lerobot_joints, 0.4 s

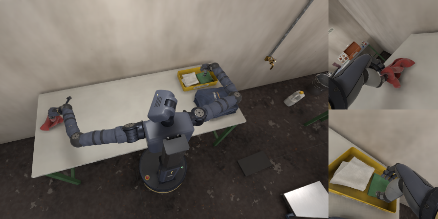R joints 89 80 -88 88 80 -52 14, 569 -521 974, 4 -1 -100, 100 -7 4, 46, tips 15 16 124, 21 77 125, 4 77 125, -13 77 122, -28 80 109. L joints 48 83 -57 70 34 -56 78, 481 786 918, 11 28 -95, -33 -89 -30, 5, tips 16 -39 123, 21 -60 125, 4 -58 124, -12 -54 122, -27 -56 109. Torso joints 660. Base. Camera -368 184 2170, 47 -18 -87, -28 -96 5
{"right_j1.pos": 88.8, "right_j2.pos": 80.2, "right_j3.pos": -87.9, "right_j4.pos": 87.5, "right_j5.pos": 80.4, "right_j6.pos": -52.4, "right_j7.pos": 14.3, "right_grip.pos": 48, "right_thumb_x.pos": 15.5, "right_thumb_y.pos": 16.3, "right_thumb_z.pos": 124.0, "right_index_x.pos": 21.0, "right_index_y.pos": 77.1, "right_index_z.pos": 125.2, "right_middle_x.pos": 3.6, "right_middle_y.pos": 77.5, "right_middle_z.pos": 125.3, "right_ring_x.pos": -12.7, "right_ring_y.pos": 77.4, "right_ring_z.pos": 121.9, "right_little_x.pos": -28.1, "right_little_y.pos": 79.9, "right_little_z.pos": 109.2, "left_j1.pos": 47.6, "left_j2.pos": 82.8, "left_j3.pos": -57.2, "left_j4.pos": 70.3, "left_j5.pos": 34.4, "left_j6.pos": -56.2, "left_j7.pos": 78.0, "left_grip.pos": 5, "left_thumb_x.pos": 16.1, "left_thumb_y.pos": -39.2, "left_thumb_z.pos": 122.6, "left_index_x.pos": 20.8, "left_index_y.pos": -60.2, "left_index_z.pos": 125.2, "left_middle_x.pos": 4.1, "left_middle_y.pos": -57.9, "left_middle_z.pos": 123.8, "left_ring_x.pos": -12.4, "left_ring_y.pos": -54.4, "left_ring_z.pos": 121.5, "left_little_x.pos": -27.4, "left_little_y.pos": -56.4, "left_little_z.pos": 109.1, "t1.pos": 659.6, "forward.pos": 0.0, "left.pos": 0.0, "turn_left.pos": 0.0}

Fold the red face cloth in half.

{"right_j1.pos": 88.8, "right_j2.pos": 80.2, "right_j3.pos": -87.9, "right_j4.pos": 87.5, "right_j5.pos": 80.4, "right_j6.pos": -52.4, "right_j7.pos": 14.3, "right_grip.pos": 48, "right_thumb_x.pos": 15.4, "right_thumb_y.pos": 16.1, "right_thumb_z.pos": 124.0, "right_index_x.pos": 21.0, "right_index_y.pos": 77.0, "right_index_z.pos": 125.0, "right_middle_x.pos": 3.6, "right_middle_y.pos": 77.5, "right_middle_z.pos": 125.3, "right_ring_x.pos": -12.7, "right_ring_y.pos": 76.8, "right_ring_z.pos": 121.9, "right_little_x.pos": -28.0, "right_little_y.pos": 79.7, "right_little_z.pos": 109.2, "left_j1.pos": 53.3, "left_j2.pos": 85.9, "left_j3.pos": -51.8, "left_j4.pos": 74.6, "left_j5.pos": 42.8, "left_j6.pos": -63.6, "left_j7.pos": 64.6, "left_grip.pos": 0, "left_thumb_x.pos": 16.7, "left_thumb_y.pos": -50.8, "left_thumb_z.pos": 118.5, "left_index_x.pos": 20.6, "left_index_y.pos": -49.8, "left_index_z.pos": 122.1, "left_middle_x.pos": 4.2, "left_middle_y.pos": -56.4, "left_middle_z.pos": 123.2, "left_ring_x.pos": -12.4, "left_ring_y.pos": -54.2, "left_ring_z.pos": 121.5, "left_little_x.pos": -27.4, "left_little_y.pos": -55.8, "left_little_z.pos": 109.1, "t1.pos": 659.6, "forward.pos": 0.1, "left.pos": 0.0, "turn_left.pos": 0.0}
